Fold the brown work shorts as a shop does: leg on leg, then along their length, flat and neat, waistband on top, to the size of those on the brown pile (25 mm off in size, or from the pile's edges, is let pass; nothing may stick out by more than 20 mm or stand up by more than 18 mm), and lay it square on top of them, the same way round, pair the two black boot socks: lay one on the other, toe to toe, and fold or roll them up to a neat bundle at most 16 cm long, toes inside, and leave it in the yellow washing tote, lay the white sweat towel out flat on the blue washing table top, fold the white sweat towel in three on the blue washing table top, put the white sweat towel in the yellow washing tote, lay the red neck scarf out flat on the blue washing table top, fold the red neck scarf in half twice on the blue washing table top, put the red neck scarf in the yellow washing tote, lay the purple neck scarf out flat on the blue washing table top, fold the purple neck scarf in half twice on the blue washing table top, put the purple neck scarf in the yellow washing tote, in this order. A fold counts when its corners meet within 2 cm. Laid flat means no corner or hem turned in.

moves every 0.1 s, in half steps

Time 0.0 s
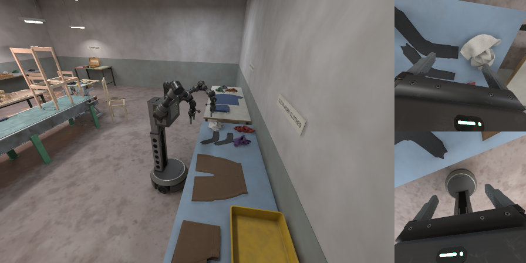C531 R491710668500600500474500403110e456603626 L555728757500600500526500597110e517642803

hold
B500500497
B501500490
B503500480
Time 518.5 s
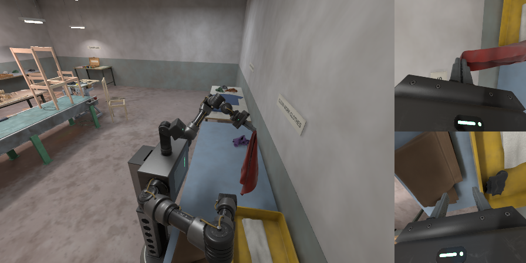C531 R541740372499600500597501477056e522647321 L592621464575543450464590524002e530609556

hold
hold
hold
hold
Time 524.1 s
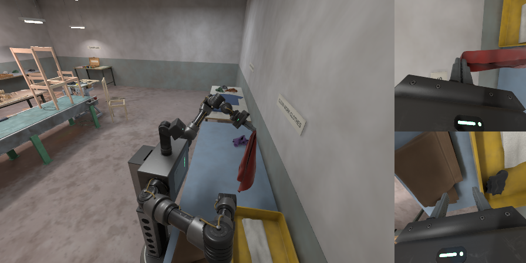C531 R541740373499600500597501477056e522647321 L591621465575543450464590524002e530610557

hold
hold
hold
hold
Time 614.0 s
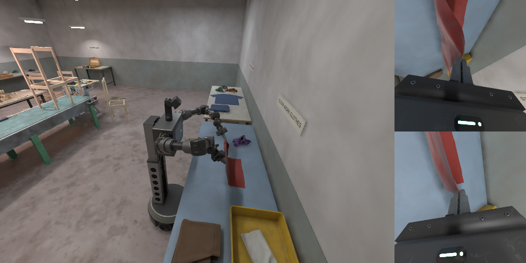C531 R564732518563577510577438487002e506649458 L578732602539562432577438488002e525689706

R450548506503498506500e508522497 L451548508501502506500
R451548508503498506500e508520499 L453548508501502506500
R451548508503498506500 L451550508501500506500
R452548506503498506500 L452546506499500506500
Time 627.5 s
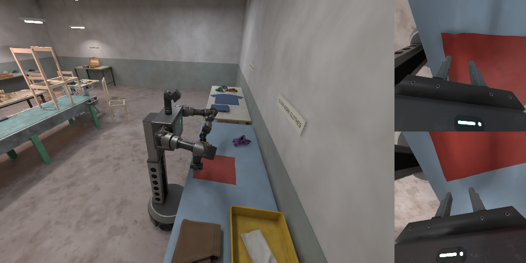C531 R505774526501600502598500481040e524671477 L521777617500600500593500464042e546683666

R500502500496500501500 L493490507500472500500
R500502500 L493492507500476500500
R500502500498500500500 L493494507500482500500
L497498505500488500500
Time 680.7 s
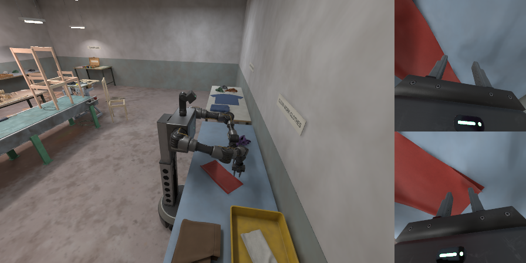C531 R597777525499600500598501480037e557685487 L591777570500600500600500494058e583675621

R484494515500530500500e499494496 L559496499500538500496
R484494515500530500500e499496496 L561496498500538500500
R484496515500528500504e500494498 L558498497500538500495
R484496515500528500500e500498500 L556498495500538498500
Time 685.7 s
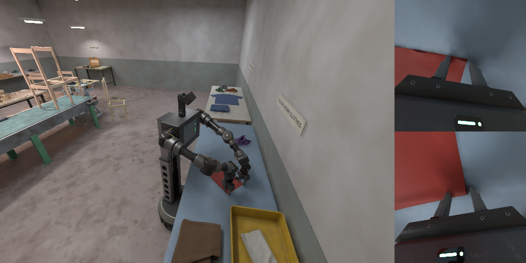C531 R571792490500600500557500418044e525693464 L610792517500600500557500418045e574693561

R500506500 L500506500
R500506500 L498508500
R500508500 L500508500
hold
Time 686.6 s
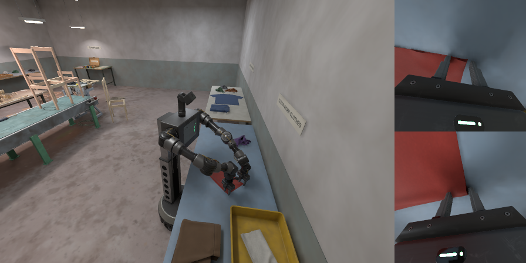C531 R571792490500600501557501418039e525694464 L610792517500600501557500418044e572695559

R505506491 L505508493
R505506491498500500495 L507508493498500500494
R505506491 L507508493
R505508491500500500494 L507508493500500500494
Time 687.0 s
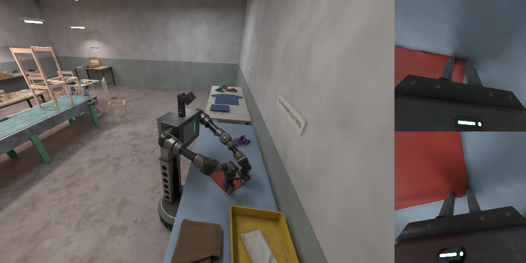C531 R572792489500600500557500418028e525694465 L611792516500600500557500418028e569697557

R505508493 L505508491
R505506491498500500494 L505508491500500498494
R505506491
R505506493 L501508496498500500500
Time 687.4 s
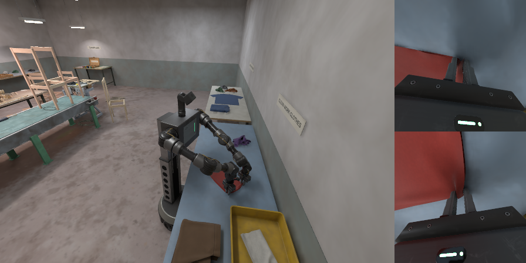C531 R573792488500600500557500418017e525693465 L611792515500600501557500418017e567699556

hold
hold
R501508496500502500497
R501508496500502500509
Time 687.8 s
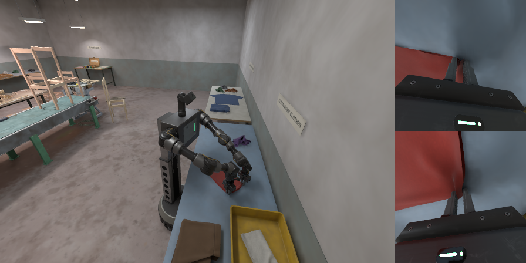C531 R573792488500600500557500418014e525694465 L611792514500600500557500418017e567699556

hold
hold
hold
R500506498498500500495 L500508498500500500495
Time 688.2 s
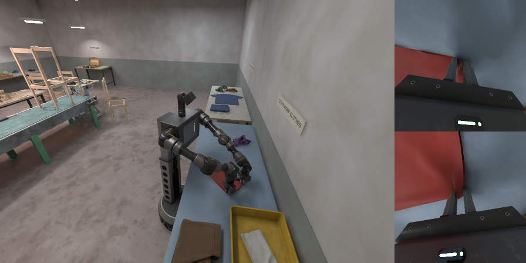C531 R573792488500600501557500418016e525694465 L611792514500600500557500418017e567699556

hold
hold
L500506500500500500497
hold
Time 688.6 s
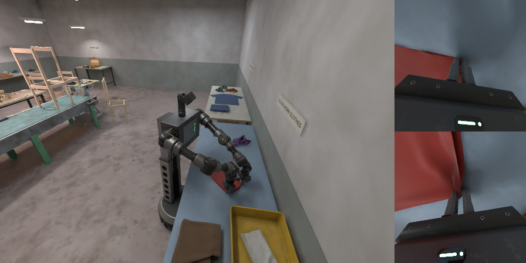C531 R573792488500600500557500418012e525693465 L611792514500600500557500418008e567699556

L502508500500500500503
R502508498500500500496
R500506498 L500508500500500500497
L500508500500500500497
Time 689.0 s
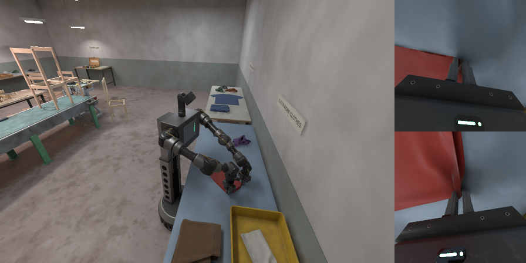C531 R573792488500600501557500418007e525694465 L611792514500600500557500418010e567699556

hold
L500508500500500500495
L500508502
R500508498
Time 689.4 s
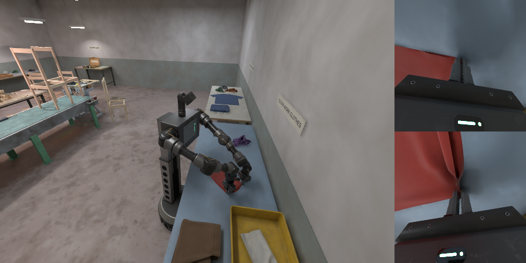C531 R573792488500600500557500418007e525694465 L611792514500600500557500418004e567699556

L500508502
R500506498
hold
hold
L500506502
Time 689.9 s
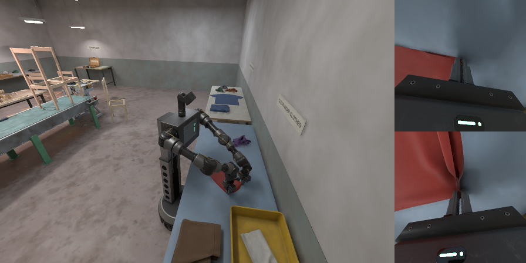C531 R573792488501600500557500418006e525694465 L611792514500600500557500418004e567698556

hold
hold
L500508502
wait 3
L500506502
hold
R500508498 L500508502
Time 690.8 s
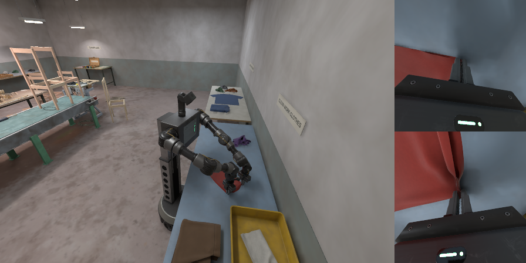C531 R573792488501600501557500418007e525694465 L611792514500600500557500418004e567698556

hold
R500506498
hold
hold
hold
L500506502
hold
hold
L500508502
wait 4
L500506502
hold
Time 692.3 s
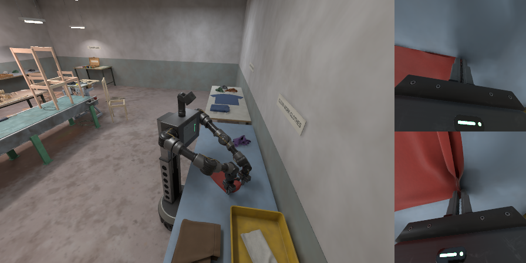C531 R573792488500600500557500418007e525694465 L611792514500600500557500418004e567698556

L500508502
hold
hold
hold
L500506502
R500508498
L500508502
R500506498
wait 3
L500506502
hold
L500508502
hold
hold
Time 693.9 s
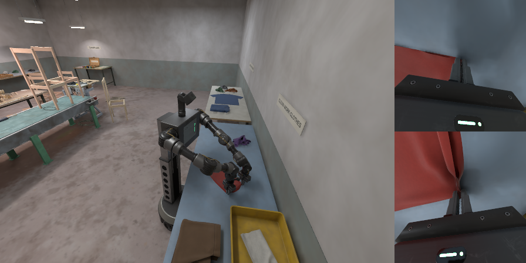C531 R573792488500600500557500418007e525694465 L611792514500600500557500418004e567698556

hold
L500506502
hold
L500508502
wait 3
L500506502
hold
R500508498 L500508502
hold
R500506498
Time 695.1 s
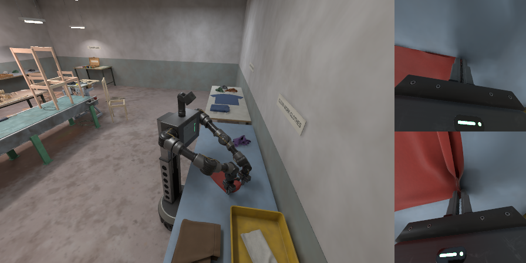C531 R573792488501600500557500418007e525694465 L611792514500600500557500418004e567698556

hold
hold
hold
L500506502
hold
hold
L500508502
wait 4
L500506502
R500508498
L500508502
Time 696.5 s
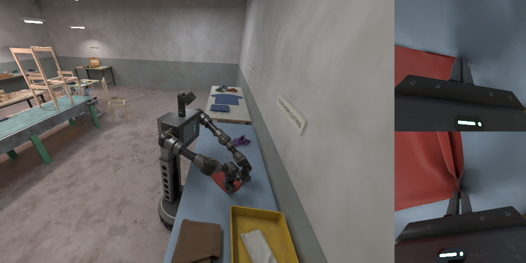C531 R573792488500600501557500418007e525694465 L611792514500600500557500418004e567698556

R500506498
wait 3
L500506502
hold
hold
L500508502
hold
hold
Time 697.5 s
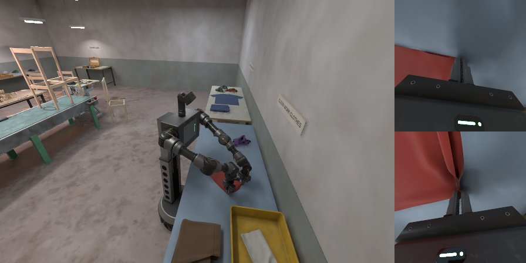C531 R573792488500600500557500418007e525694465 L611792514500600500557500418004e567698556

hold
L500506502
hold
R500508498 L500508502
hold
R500506498
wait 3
L500506502
hold
hold
L500508502
hold
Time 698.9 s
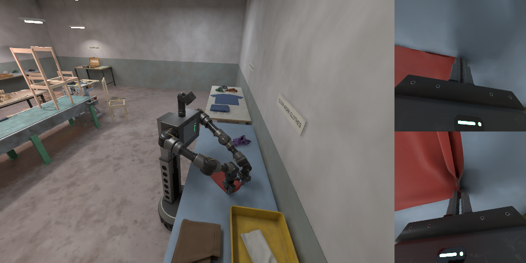C531 R573792488500600500557500418007e525694465 L611792514500600500557500418004e567698556

hold
hold
L500506502
R500508498
L500508502
R500506498
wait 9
R502502500500500500500
hold
R502502500500500500495
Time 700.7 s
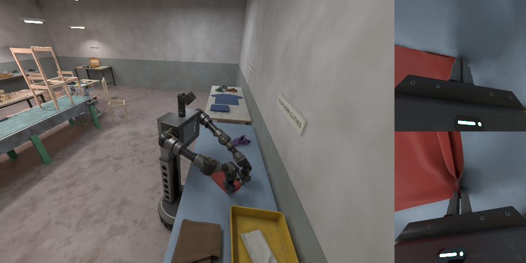C531 R573792488501600501557500418006e525694465 L611792514500600500557500418004e567698556

hold
R500502500500500500506
hold
hold
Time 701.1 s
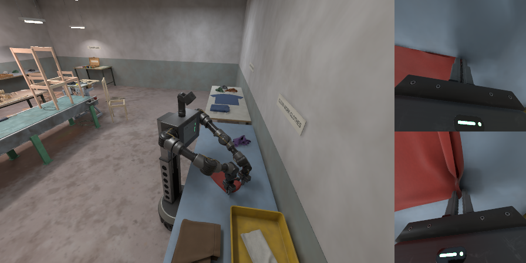C531 R573792488501600501557500418012e525694464 L611792514500600500557500418004e567698556

hold
R502502500500500500494
R502502500500500500494
R500502500500500500494
hold
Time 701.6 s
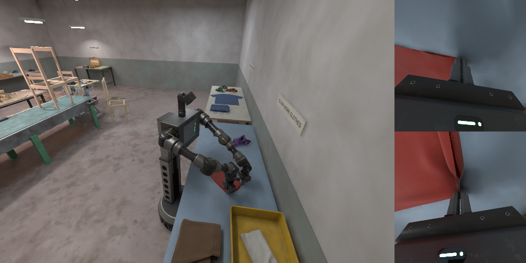C531 R573792488501600501557500418005e525694464 L611792514500600500557500418004e567698556

hold
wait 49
R500502500498500502500 L498504502
R498500500 L498502502
R498494500 L499496504
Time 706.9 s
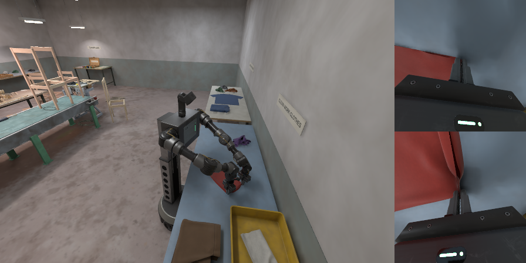C531 R573792488500600500557500418005e525694465 L611792514500600500557500418004e568698556

R496486503 L497488507
R495476507 L495476509
R493470509 L492470511
R492464513 L490462514
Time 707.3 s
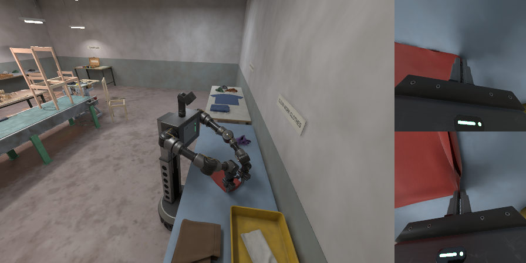C531 R572787489500600500557500418005e525691463 L610787516500600500557500418004e574691560

R488460516 L488460516
R487458518 L487456518
R485456521 L483456521
R482456525e508464497 L482456525
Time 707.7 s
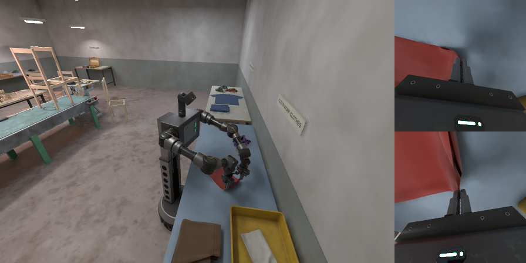C531 R569778493500600500557500418005e524686460 L607778520500600500557500418004e584682569

R480458527e512454502 L480458527
R480460529e511450502 L480458529
R481462531500500502500e509456507 L479462532
R477462532503500504500e509464507 L477464532502500502500
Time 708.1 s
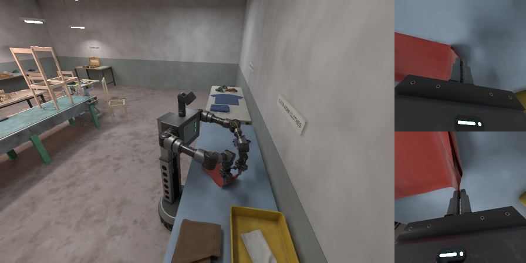C531 R565770500500600500557500418005e526677460 L603770526500600500557500418004e591675579

R477464534e505462505 L477464532505500503500
R473468535505500503500e507464505 L475468534505500505500
R475468534505500503500e505468505 L475468536505500505500
R473472537507500505500 L474472539505500503500
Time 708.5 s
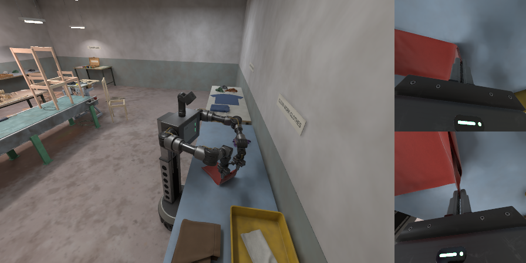C531 R560763507498600503557504418005e527670461 L598763533498600503557504418004e594669586

R472476541507500505500e501480508 L472476539507500503500e512466522
R470480543507500505500e506474511 L470482541507500505500e507472521
R470484543507500505500e506480511 L468484544509500507500e504472515
R470488541507500507500e503494508 L470488543509500507500e504472514
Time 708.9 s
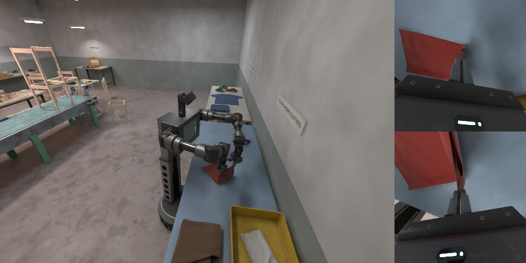C531 R554759516494600508557510418005e528665463 L592759542495600508557510418004e596664590

R472490539507500507500e503502506 L472490541509500507500e504478514
R475494534507500505500e502506502 L475494534507500505500e504490514
R479496532507500503500e503504504 L478496530505500505500
R484498525505500503500 L484498525505500503500
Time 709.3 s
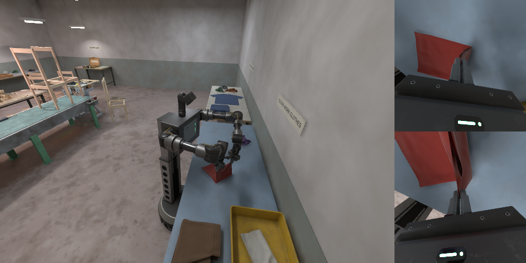C531 R549758523491599512556515419005e529666464 L587758549491599513557515419004e597660594

R487498518505500503500 L487498518
R490500514 L490498512502502502500
R493500507 L493500507
L498500502502500502500
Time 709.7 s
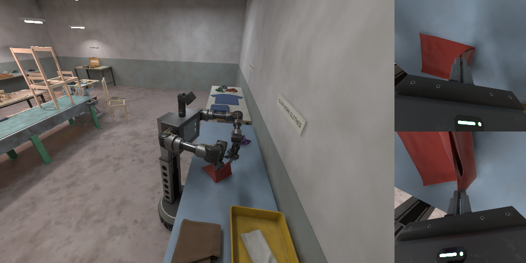C531 R547758525490599514556517419005e529667465 L585758552490599514556517419004e597660595

L500500502
hold
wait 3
R499500504 L498500502
R495502507502500502500 L495500505
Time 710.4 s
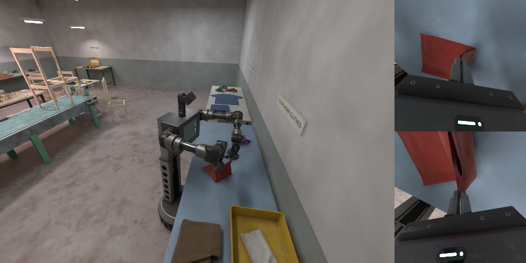C531 R547758525490599514556517419005e529667465 L585758552490598515556518419004e597660595

R492502511 L492502511502500502500
R488504516502500502500 L489504518
R483506523505500503500 L483508523505500503500
R480510529507500505500 L478510528507500505500
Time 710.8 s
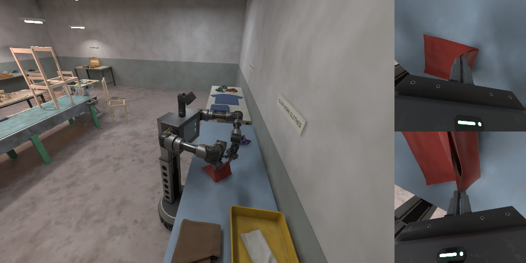C531 R545759529488598516556520419005e529669466 L583759555489598516556520419004e598661597

R477512534507500505500 L475514534507500505500
R471518537507500505500 L474516539507500505500
R472520539509500505500 L472520541509500507500
R472524541509500507500 L472524541509500507500
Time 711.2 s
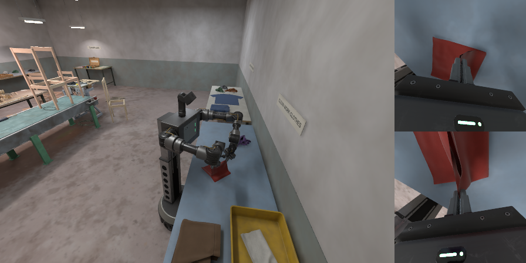C531 R540762536485597521555526421005e530674468 L578762563485597521555526421004e599664599

R473528537509500507500 L473530537509500507500
R475532534507500505500 L475532534509500505500
R477536532507500505500 L477536534507500505500
R477538532507500505500 L477538532507500505500
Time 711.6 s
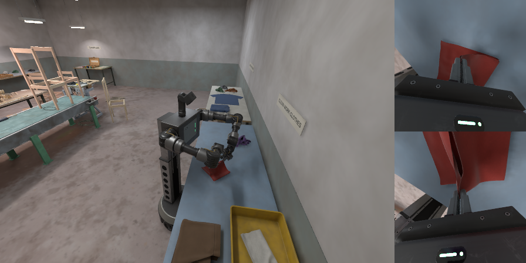C531 R535769543481594526554533422005e530682470 L572769570482595527554533422004e599670600

R476538530507500505500e498536512 L478538530507500505500e500526500
R478538530507500503500e498534512 L478538530507500505500
R480538527507500503500 L480538527507500505500
R480538527507500503500 L480538527
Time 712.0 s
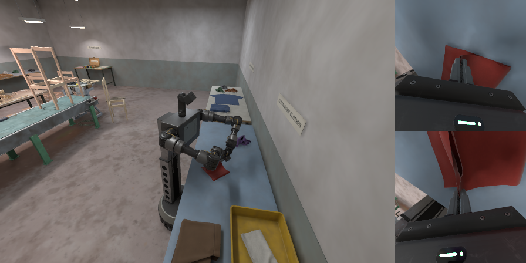C531 R530777550478593531553538424005e530690473 L568777576478592532553538424004e599677601

R483534523505500503500 L484534525505500503500
R485530521505500503500 L485530523
R488524516 L488524516502500502500
R492520511502500502500 L492520511502500502500
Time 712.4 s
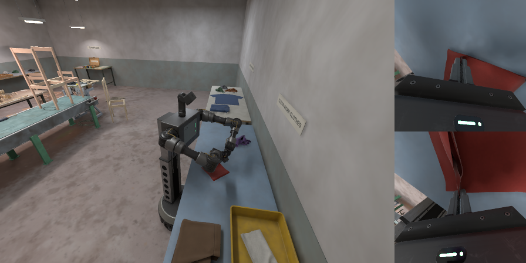C531 R527783554476591534552541425005e529697476 L565783581477591534552541425004e598682602

R493514507 L495512507502500502500
R496508503 L496508503
hold
hold
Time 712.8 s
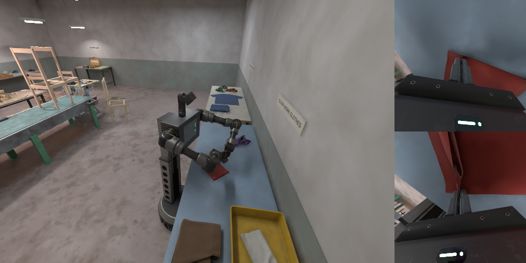C531 R526785555475591534552542425005e529699477 L564785582476591535552542426004e598684602

hold
R498502502 L498500502
R497504505 L497504505
R493508507 L493508507
R491512509 L491512509
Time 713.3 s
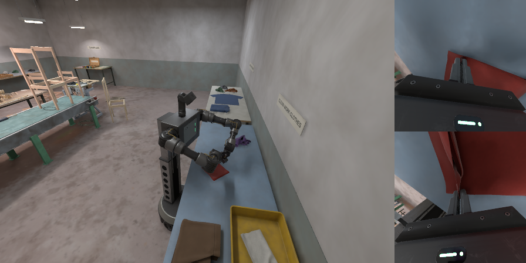C531 R526786556475591534552542425005e529700477 L564786583476591535552542425004e598685602

R490514512 L490514512
R490514512 L488514512
R491510507 L491510509
R493506505 L495506507
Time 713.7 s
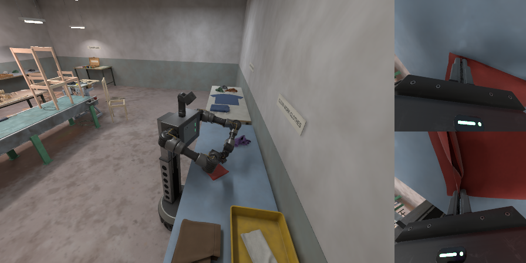C531 R524789558475591534552542425005e528703479 L562789585476591535552542425004e598687603

hold
hold
hold
R498498502500500500509 L496500503500500500510
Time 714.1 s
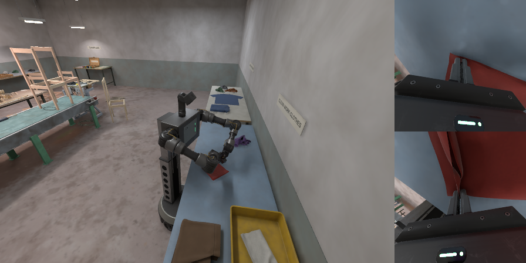C531 R523789558475591534552542425005e528703479 L561789585476591535552542425004e598687603

R495496507500500500519 L495498507500500500520
R493496509 L493496509
R493496509500502500513 L493494509500500500512
R495496507 L495494507
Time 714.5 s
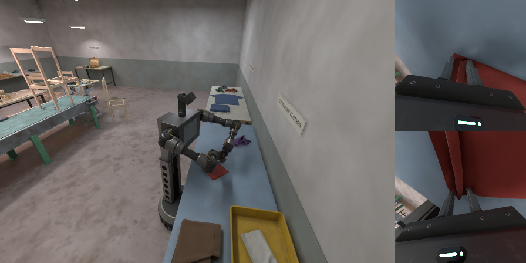C531 R522788560476591534551542425030e528703480 L560788587476591534552542425030e598687605

R495496507 L497496507
hold
hold
L498500500
